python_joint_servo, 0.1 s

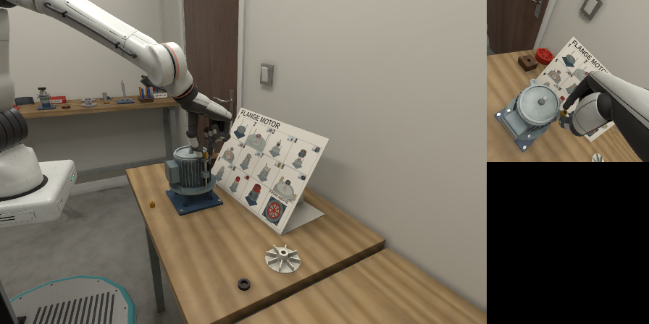R joints 25 11 107 28 55 -95, 611 -118 196, 0 1 -100, 87 50 1, 8, tips 19 45 177, 24 85 179, 9 63 100, -14 58 89, -30 58 80. Torso joints 504. Base. Camera 459 -889 512, 30 86 -41, 95 -32 3
arm.servo_j([0.434, 0.198, 1.860, 0.494, 0.966, -1.664])
arm.gripper.move(0.008)
arm.move_thumb(0.019, 0.045, 0.177)
arm.move_index(0.024, 0.085, 0.179)
arm.move_middle(0.009, 0.063, 0.100)
arm.move_ring(-0.014, 0.058, 0.089)
arm.move_little(-0.030, 0.058, 0.080)
torso.move(0.504)
base.move(0.000, 0.000, 0.000)

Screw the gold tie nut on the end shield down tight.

arm.gripper.move(0.000)
arm.move_thumb(0.006, 0.052, 0.177)
arm.move_index(0.037, 0.078, 0.179)
